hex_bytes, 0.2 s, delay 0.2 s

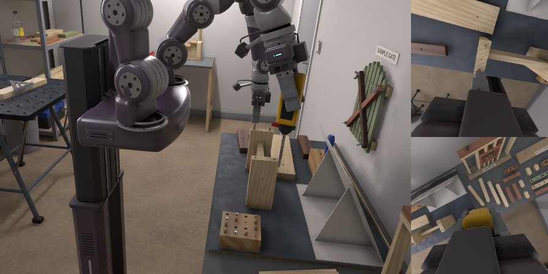R 202 220 706, 36 92 -14, -37 0 -93, 46. L 225 487 1290, 0 100 0, -11 0 -99, 0. Base. Camera 1572, 2 41 91, 100 -6 0

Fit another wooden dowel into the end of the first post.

7FA8067FB8008008009D37F7804863800800800FFD800800800
